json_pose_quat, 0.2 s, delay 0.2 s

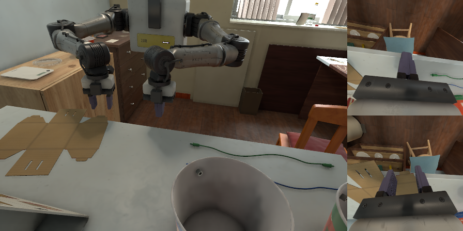R 615 -54 901, 0 0 -100, -26 97 0, 43. L 622 159 907, 0 2 -100, 0 100 2, 0. Base. Camera 1188 298 1250, -84 -14 -52, -19 98 5
{"right": {"position": [0.615, -0.054, 0.901], "rotation": [0.001, -0.129, 0.992, -0.001], "gripper": 0.043}, "left": {"position": [0.622, 0.159, 0.907], "rotation": [0.001, 0.000, 1.000, 0.012], "gripper": 0.000}, "base": [0.000, 0.000, 0.000]}

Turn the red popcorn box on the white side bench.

{"right": {"position": [0.616, -0.055, 0.891]}, "left": {"position": [0.623, 0.159, 0.907]}}
